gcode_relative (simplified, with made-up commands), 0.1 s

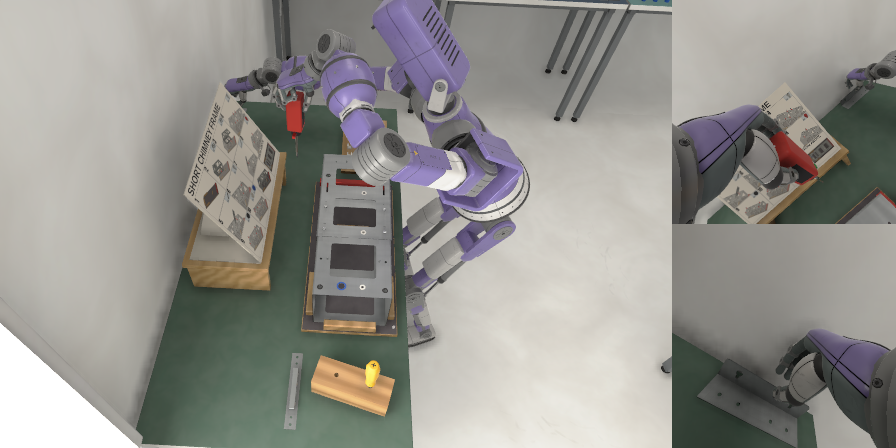R 636 -551 59, 29 -8 -95, 92 -26 30, 18, tips 15 30 125, 24 63 125, 6 63 125, -10 40 66. L 467 -82 400, 2 0 -100, -90 43 -2, 36, tips 15 -20 124, 23 -71 125, 7 -71 125, -10 -43 55. Base. Camera 607 945 1211, -16 -60 -78, -98 22 3

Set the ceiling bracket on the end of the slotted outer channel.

T1 G91 G1 X2.2 Y0.9 Z-4.1 A-0.2 B-0.7 C0.2 S18.5
T2 G91 G1 X0.0 Y0.0 Z0.0 A0.0 B0.0 C0.0 S20.1
